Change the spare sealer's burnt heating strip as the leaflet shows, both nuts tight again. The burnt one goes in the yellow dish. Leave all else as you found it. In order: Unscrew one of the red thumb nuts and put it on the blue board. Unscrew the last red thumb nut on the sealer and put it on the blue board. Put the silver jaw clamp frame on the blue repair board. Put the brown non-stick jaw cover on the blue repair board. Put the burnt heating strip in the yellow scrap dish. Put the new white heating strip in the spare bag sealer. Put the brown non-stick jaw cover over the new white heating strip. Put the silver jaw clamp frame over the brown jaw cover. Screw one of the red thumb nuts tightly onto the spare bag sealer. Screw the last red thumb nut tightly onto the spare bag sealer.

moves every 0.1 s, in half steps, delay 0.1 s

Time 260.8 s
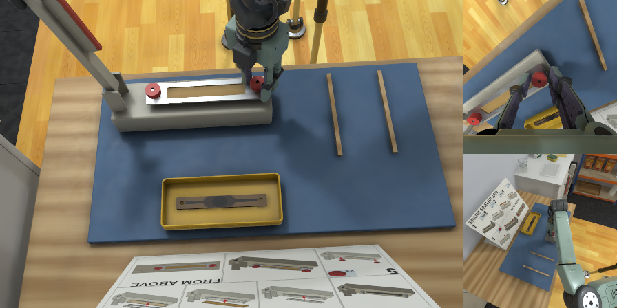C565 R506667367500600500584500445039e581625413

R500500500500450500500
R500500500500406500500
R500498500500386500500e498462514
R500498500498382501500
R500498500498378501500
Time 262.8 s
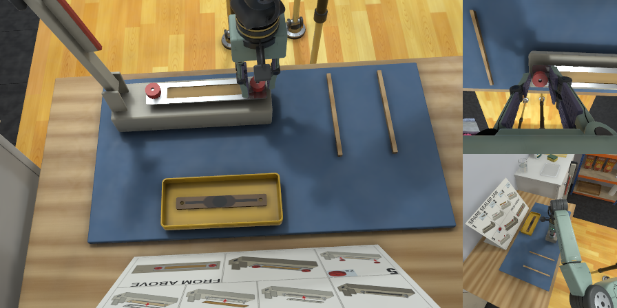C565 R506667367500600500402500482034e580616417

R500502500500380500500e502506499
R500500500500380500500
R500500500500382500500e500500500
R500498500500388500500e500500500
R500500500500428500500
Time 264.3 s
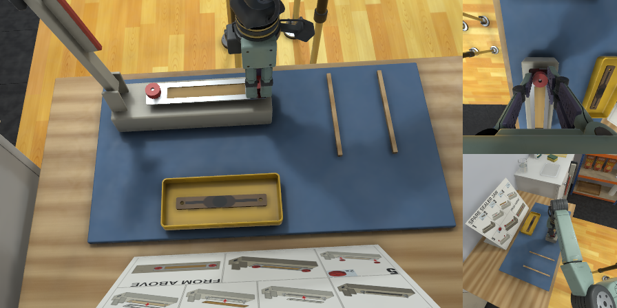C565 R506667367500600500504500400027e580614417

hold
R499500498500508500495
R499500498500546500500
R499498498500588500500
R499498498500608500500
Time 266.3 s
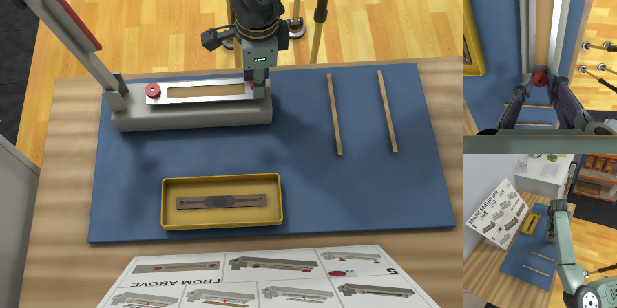C565 R505667367499600500501500600026e581625413

R503496500500612500500e500492503
R502496499502610499500
R502496499499614498500e499500498
R502496499499612498500e500494503
R502496499499610498500
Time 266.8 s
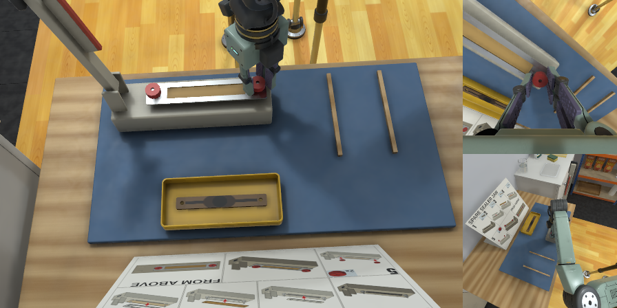C565 R505667367499600500586500551026e581625413

R503494497500612500500e498494501
R503494497499612498500e498492501
R502494499499604498500
R502494499499566498500
hold
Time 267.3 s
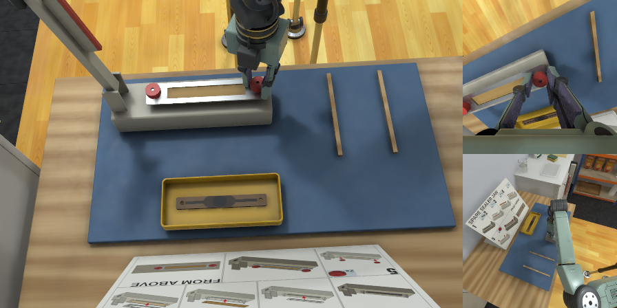C565 R506667367500600501589500455026e581626413

hold
hold
R502494499499500498515
R502494499499500498508
hold
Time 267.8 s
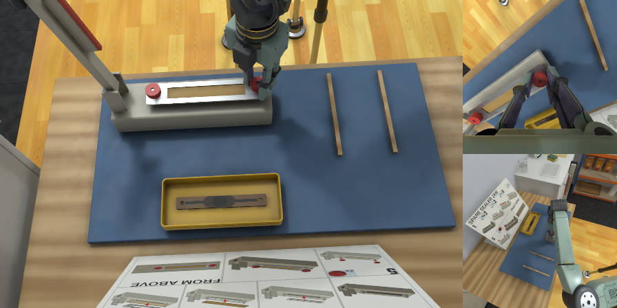C565 R506667367500600501583500445026e581627412

hold
R498500501500472500500
R500504500500426500500
R500502500500392500500
R500500500498380501500e500462516
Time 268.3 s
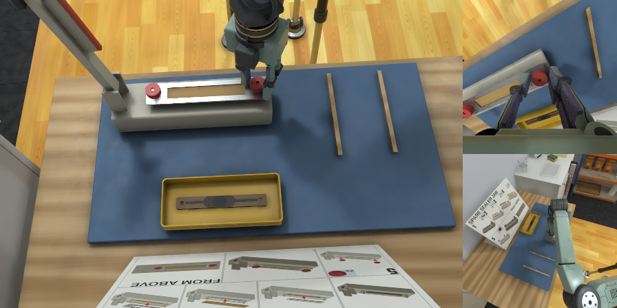C565 R506667367501600500594499466034e580625413

R500500500498380501500
R500500500498378501500
R500500500501380502500e499480508
R500500500501380502500e500494503
R500500500500380500500e501492504
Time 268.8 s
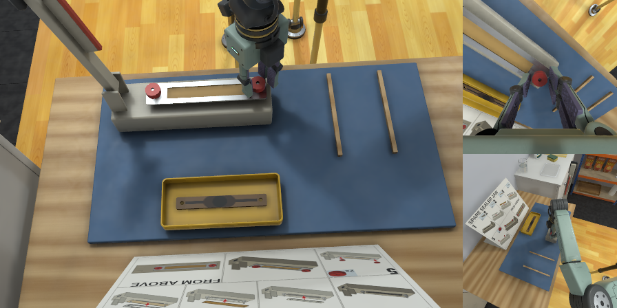C565 R506667367500600500572500570034e580616416

R500500500498380501500e503502500
R500500500498380501500e503502500
R500502500500378500500e502506499
R500500500500380500500
R500500500500378500500e500500500
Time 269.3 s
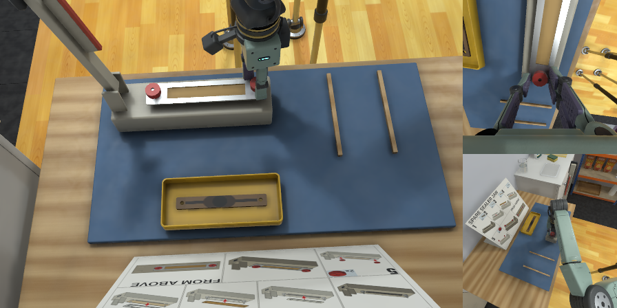C565 R506667367500600500470500595034e580616417

R500498500500380500500e500500500
R500502500500380500500e502510496
R500500500500378500500e500498500
R500500500500380500500e500506497
R500500500500380500500e498498501
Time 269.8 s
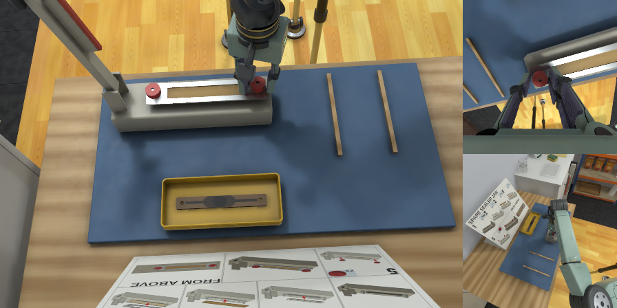C565 R506667367500600500401500515034e580616417

R500502500500380500500e500502500
R500500500500380500500e500498500
R500500500500380500500e500504497
R500500500500382500500e500500500
R500500500500380500500
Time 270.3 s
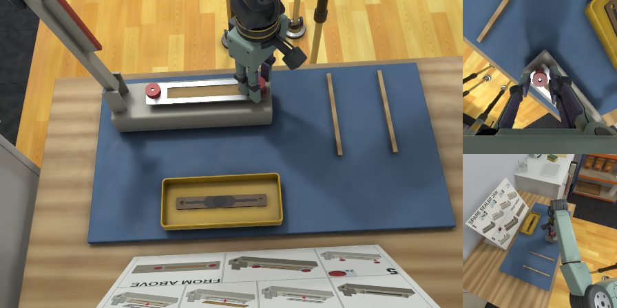C565 R506667367500600500443500418034e580616417

R500500500499404498500
R500500500499454498500
hold
hold
hold
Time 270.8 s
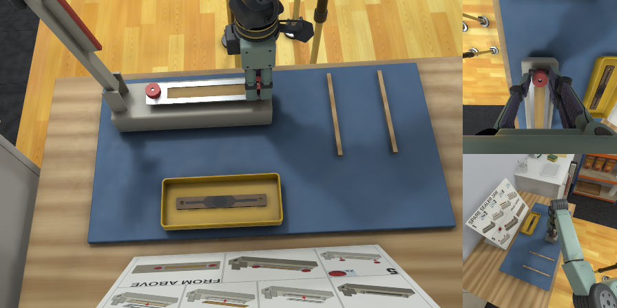C565 R506667367501600500504500400034e579612418

R500498500500500500488
hold
hold
hold
hold
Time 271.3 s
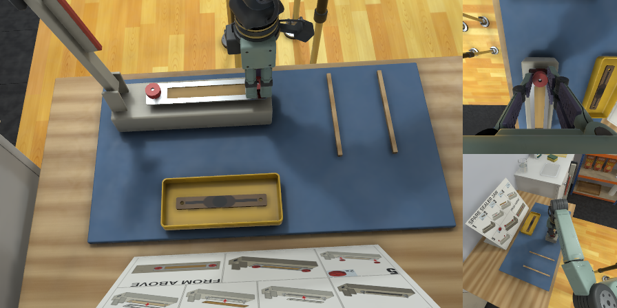C565 R506667367501600500504500400026e579612418

R500500500500500500495
R500500500500526500500
R500500500500574500500e506530488
R500500500500608500500
R500500500500620500500
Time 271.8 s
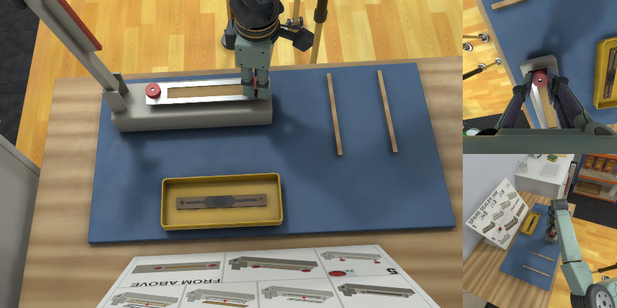C565 R506667367501600500469500405026e580615417

R500500500501620502500
R500500500501618502500
R500500500500620500500
R500500500500620500500e499516493
R500500500502618499500e497504497
